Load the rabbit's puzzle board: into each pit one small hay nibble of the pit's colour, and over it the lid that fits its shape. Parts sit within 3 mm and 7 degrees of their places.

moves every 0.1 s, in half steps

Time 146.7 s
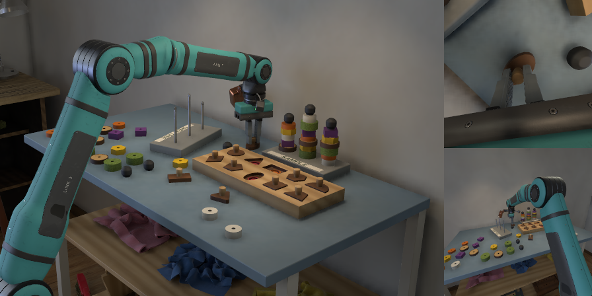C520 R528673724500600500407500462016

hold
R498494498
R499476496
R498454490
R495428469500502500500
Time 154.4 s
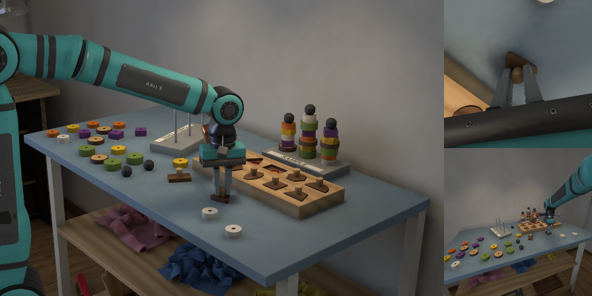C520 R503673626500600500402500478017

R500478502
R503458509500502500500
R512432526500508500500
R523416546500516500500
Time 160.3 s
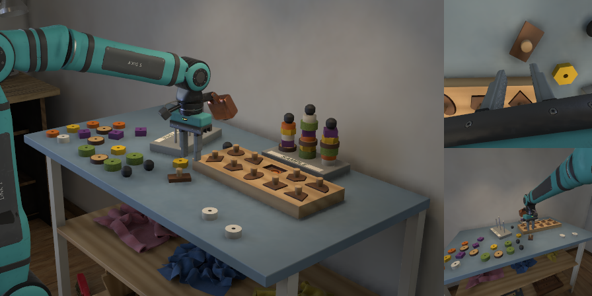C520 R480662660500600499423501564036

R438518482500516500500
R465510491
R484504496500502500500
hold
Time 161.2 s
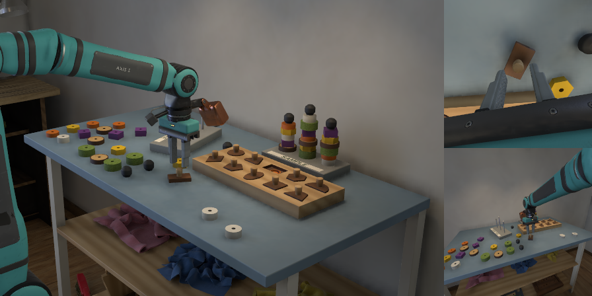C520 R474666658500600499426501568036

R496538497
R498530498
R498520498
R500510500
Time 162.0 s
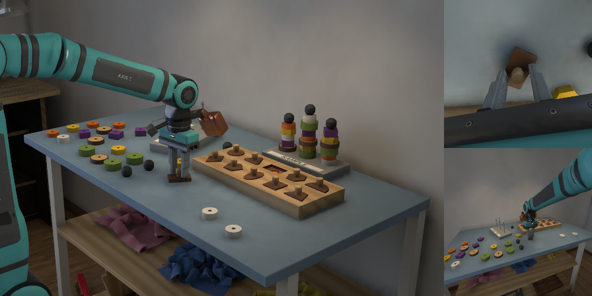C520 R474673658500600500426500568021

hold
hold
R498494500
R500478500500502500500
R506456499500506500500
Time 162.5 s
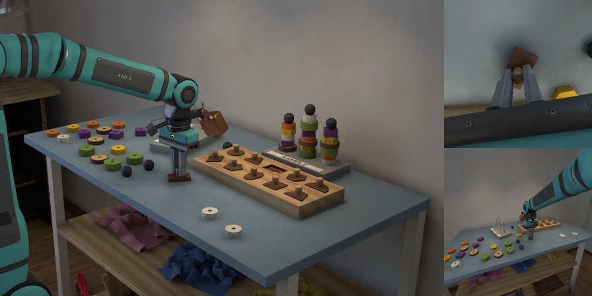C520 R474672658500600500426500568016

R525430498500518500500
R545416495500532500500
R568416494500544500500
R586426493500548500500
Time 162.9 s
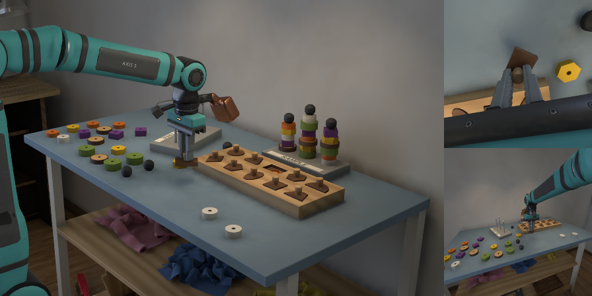C520 R481659658499600500438500579016

R599440491500548500500
R606452492500546498500
R612464493500546498500
R614474494498548498500
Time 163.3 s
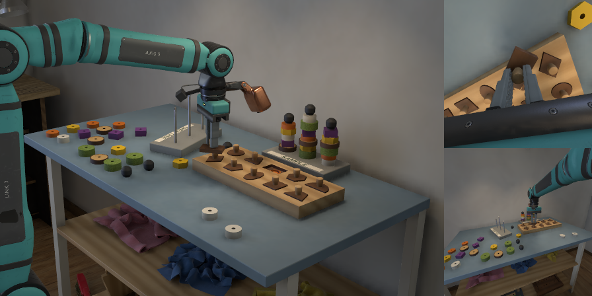C520 R499650657499600500464499593016

R616486494498548500500
R616496494498548500500
R616510496500546500500
R612522497500546498500
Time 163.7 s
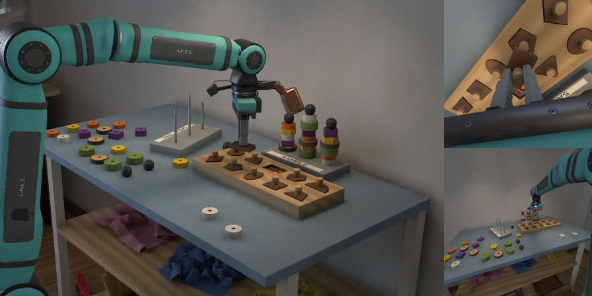C520 R520649656499600500492500600016

R606538498500546498500
R593546500500542498500
R571546501500532498500
R544538503500520500500
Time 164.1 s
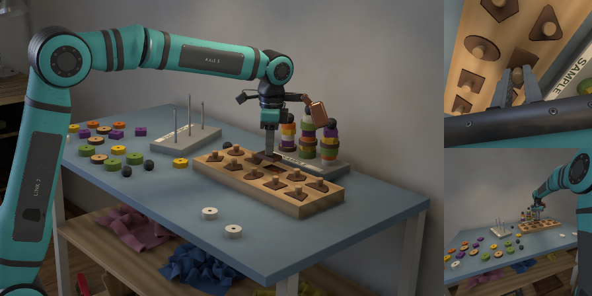C520 R537657657500600500518500598016

R520522501
hold
R500502498500500498500
hold
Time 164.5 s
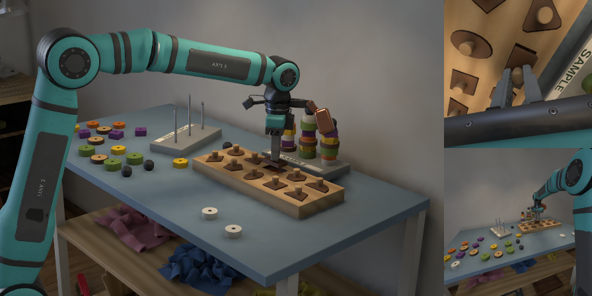C520 R539660657500600500522500598016

hold
R500498500
R500502500
R500506500
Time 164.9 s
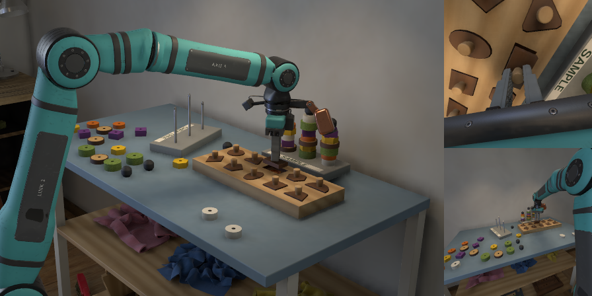C520 R540661657500600500521500598016

R498510500
R498510500
R498512500
R498512500
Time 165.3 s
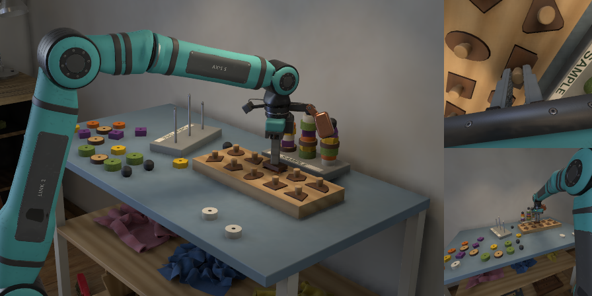C520 R540663657500600500521500598016

R498512498
R498510498
R498510498
R498510500
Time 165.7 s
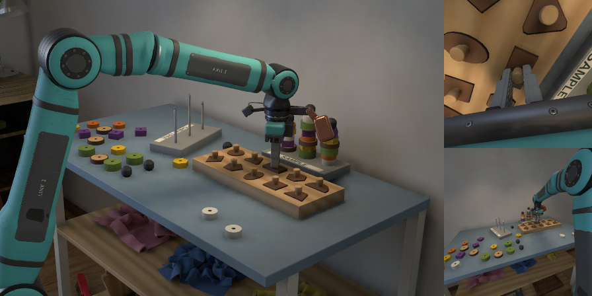C520 R540665657500600500521500598016

R498508500
hold
hold
R498500498500500500513
hold
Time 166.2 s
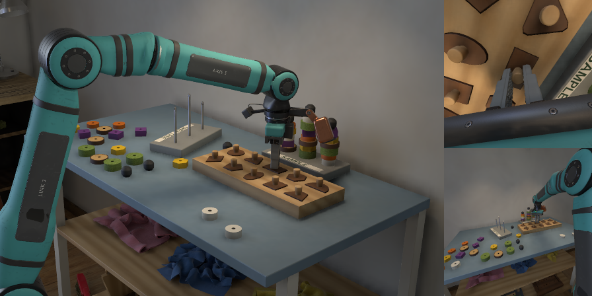C520 R540666657500600500521500598017

hold
hold
R498492500500500500506
R500478500
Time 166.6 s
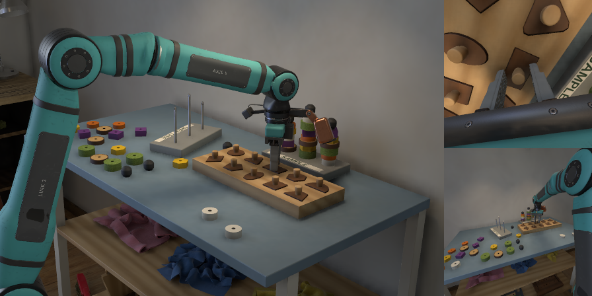C520 R539666657500600500521500598035

R498458498500500500508
R493436495
R486418488500500500509
R469410475
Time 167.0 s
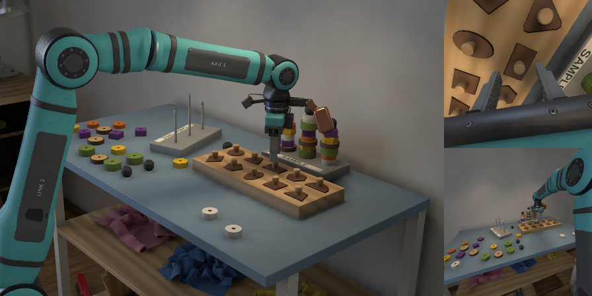C520 R539657657500600500521500598052

R454410460500500500507
R437422448
R430438441500500500508
R434462445
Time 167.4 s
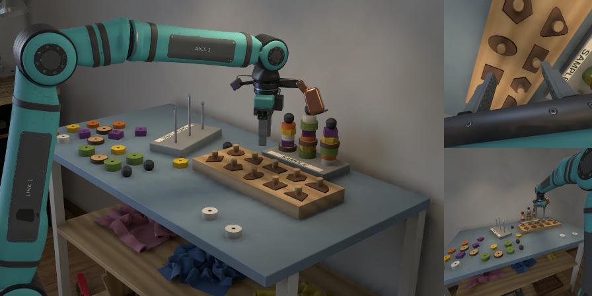C520 R530644649500600500521500598067

R444480455
R464492472
hold
hold
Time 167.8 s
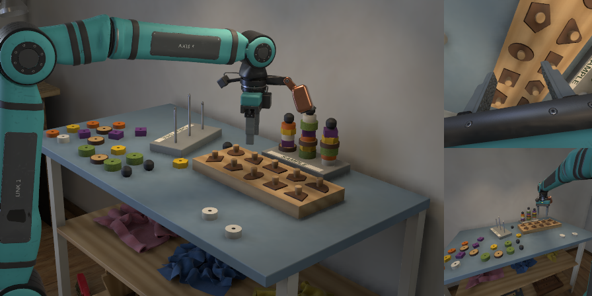C520 R522641643500600500521500598067

hold
hold
hold
hold
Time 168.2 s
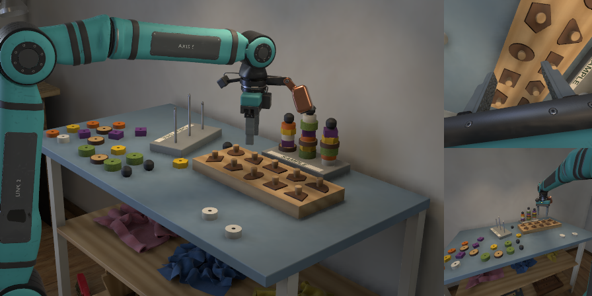C520 R522641643500600500521500598067

hold
hold
hold
hold
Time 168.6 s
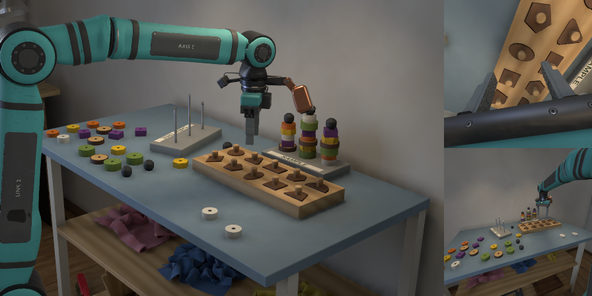C520 R522641643500600500521500598067

done
